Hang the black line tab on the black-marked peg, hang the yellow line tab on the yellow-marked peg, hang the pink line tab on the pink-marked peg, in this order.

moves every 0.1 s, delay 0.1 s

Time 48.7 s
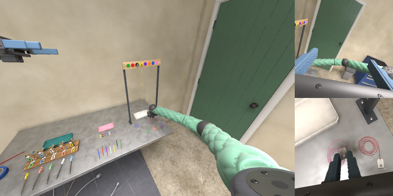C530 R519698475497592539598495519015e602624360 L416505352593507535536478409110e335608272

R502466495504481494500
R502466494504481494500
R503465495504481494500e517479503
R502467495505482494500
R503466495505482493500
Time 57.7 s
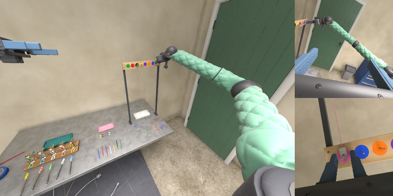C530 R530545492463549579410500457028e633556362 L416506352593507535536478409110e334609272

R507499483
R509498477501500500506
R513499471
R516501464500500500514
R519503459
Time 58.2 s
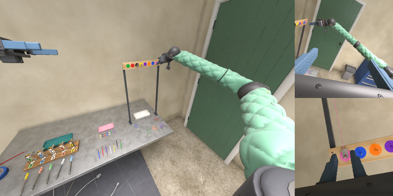C530 R534545484463548579410500457029e640557357 L415506351593507535536478409110e334608272

R520507456499500500507
R520510455e534500468
R519510459500499500505
R516509466
R512509472
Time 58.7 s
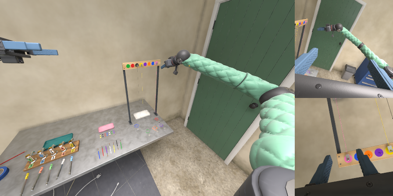C530 R544549463463548579409500458054e656557341 L415506352593507535536478409110e334609272

R508506481
R504504488
R501502494
hold
hold
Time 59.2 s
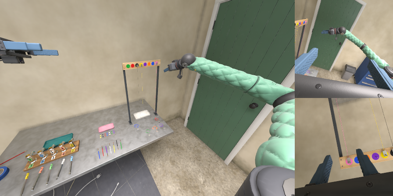C530 R548553454462548579410500457054e662557334 L415506352593507535536478409110e334609272

R499498498
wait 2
R499498497
hold
R499498498
hold
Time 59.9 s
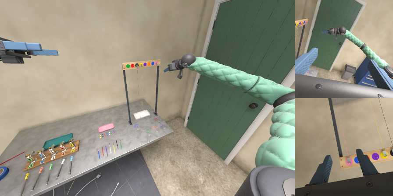C530 R548553454462548579410500457054e662557334 L415506352593507535536478409110e334609272

hold
hold
hold
hold
hold
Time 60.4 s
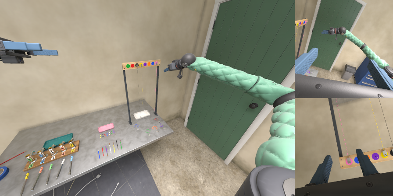C530 R548553454462548579410500457054e662557334 L415506352593507535536478409110e334609272

hold
hold
hold
hold
hold
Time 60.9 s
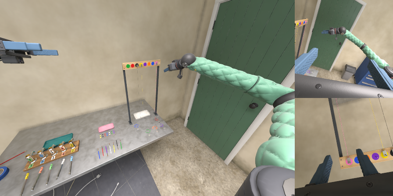C530 R548553454462548579410500457054e662557334 L415506352593507535536478409110e334609272

done
